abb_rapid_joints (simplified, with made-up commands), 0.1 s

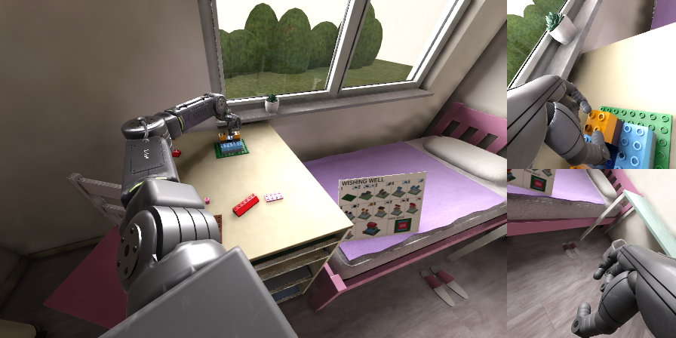R joints 118 104 -116 112 83 -57 2, 420 -468 887, 0 0 -100, 99 14 0, 22, tips 14 15 90, 13 63 92, 5 37 62, -8 34 55, -18 33 50. L joints -43 89 42 64 91 -50 1, 443 707 897, 3 0 -100, -89 -46 -3, 16, tips 14 -19 91, 14 -58 92, 5 -38 53, -8 -36 47, -18 -35 43. Torso joints 622. Base. Head 55 41. Camera 100 69 1300, 43 62 -66, 82 -57 0
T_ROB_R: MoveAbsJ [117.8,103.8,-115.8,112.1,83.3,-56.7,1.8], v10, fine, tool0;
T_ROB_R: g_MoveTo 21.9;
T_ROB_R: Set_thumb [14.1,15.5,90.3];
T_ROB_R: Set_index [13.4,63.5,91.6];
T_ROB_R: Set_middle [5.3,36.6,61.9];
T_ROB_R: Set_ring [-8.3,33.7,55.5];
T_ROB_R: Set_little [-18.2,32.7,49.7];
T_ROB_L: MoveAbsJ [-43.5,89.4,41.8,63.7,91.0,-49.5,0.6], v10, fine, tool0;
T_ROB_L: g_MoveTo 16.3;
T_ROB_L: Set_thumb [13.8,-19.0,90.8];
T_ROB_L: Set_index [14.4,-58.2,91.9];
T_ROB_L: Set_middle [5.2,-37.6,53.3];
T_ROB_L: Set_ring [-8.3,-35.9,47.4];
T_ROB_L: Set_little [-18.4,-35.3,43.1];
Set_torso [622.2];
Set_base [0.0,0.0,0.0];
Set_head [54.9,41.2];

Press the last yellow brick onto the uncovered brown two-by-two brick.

T_ROB_R: MoveAbsJ [117.8,103.9,-115.8,112.2,83.3,-56.7,1.8], v10, fine, tool0;
T_ROB_R: g_MoveTo 22.2;
T_ROB_R: Set_thumb [14.0,15.4,90.3];
T_ROB_R: Set_index [13.1,63.5,91.5];
T_ROB_R: Set_middle [5.4,36.7,61.4];
T_ROB_R: Set_ring [-8.4,33.7,55.0];
T_ROB_R: Set_little [-18.0,32.7,49.4];
T_ROB_L: MoveAbsJ [-41.3,87.5,44.2,65.0,86.4,-53.1,2.7], v100, fine, tool0;
T_ROB_L: g_MoveTo 17.7;
T_ROB_L: Set_thumb [13.8,-17.5,90.8];
T_ROB_L: Set_index [14.4,-59.7,91.9];
T_ROB_L: Set_ring [-8.4,-35.1,47.2];
T_ROB_L: Set_little [-18.2,-35.3,43.0];
Set_base [-0.1,0.0,0.0];
